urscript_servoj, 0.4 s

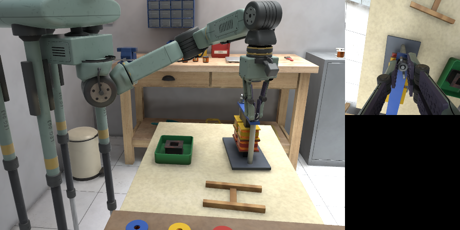R joints -48 112 77 86 69 103 12, 754 9 173, 1 0 -100, -81 -58 -1, 15. Torso joints 585. Base. Camera 886 -757 429, -42 84 -33, 90 44 -1
servoj([-0.8292, 1.9505, 1.3526, 1.4939, 1.2054, 1.7994, 0.2031])
rq_move(223)
set_torso([0.585])
set_base([0.000, 0.000, 0.0000])

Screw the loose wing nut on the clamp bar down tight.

servoj([-0.8136, 1.9037, 1.3065, 1.4891, 1.2480, 1.8515, 0.7429])
rq_move(235)
set_base([0.000, 0.000, 0.0003])
